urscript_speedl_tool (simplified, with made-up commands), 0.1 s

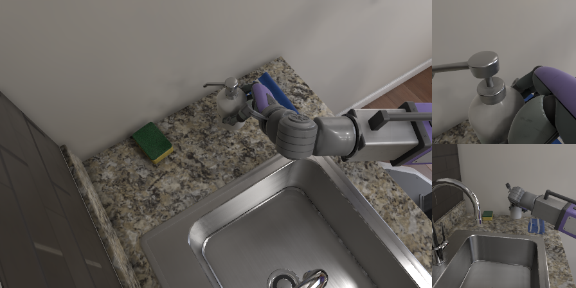R 14 678 429, -67 71 22, 31 0 95, 63, tips 14 7 123, 21 84 123, 3 85 123, -13 81 119, -28 79 107. Camera 1709, -3 90 43, 100 4 0

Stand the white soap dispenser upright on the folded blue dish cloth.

speedl(in_tool([-0.099, 0.138, -0.068, -0.26, 0.02, 0.24]), a=5)
rq_move(124)
set_thumb([0.000, 0.000, 0.000])
set_index([0.000, 0.000, 0.000])
set_middle([0.000, 0.000, 0.000])
set_ring([0.000, 0.000, 0.000])
set_little([0.000, 0.000, 0.000])
